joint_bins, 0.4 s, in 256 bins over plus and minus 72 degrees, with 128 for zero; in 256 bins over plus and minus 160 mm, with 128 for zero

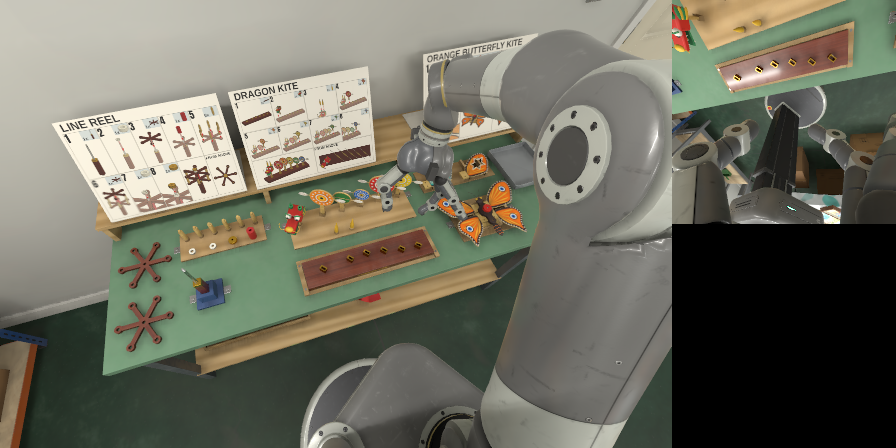R joints -42 26 -4 99 -14 83 61, 412 331 314, -27 -6 -96, 61 -78 -13, 63, tips 0 -45 176, 30 124 157, 0 42 178, -30 125 157. Torso joints 855. Base. Head 40 59. Camera -7 200 909, 39 33 -86, 64 -77 0

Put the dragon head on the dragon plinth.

101 136 126 115 117 117 173 107 128 128 128 128 128 128 128 128 128 128 128 128 128 128 128 128 128 128
